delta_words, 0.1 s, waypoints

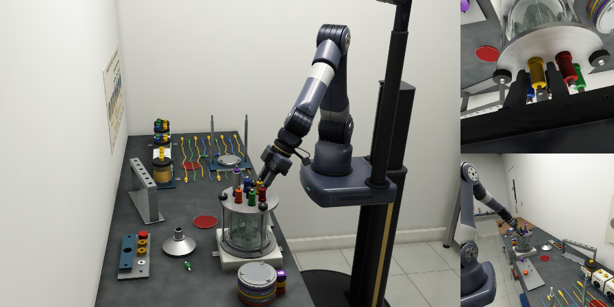R 95 637 1230, -48 87 -13, 27 0 -96, 30. Base. Camera 1713, 0 39 92, 100 0 0

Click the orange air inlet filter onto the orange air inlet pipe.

R up 4 B500499500
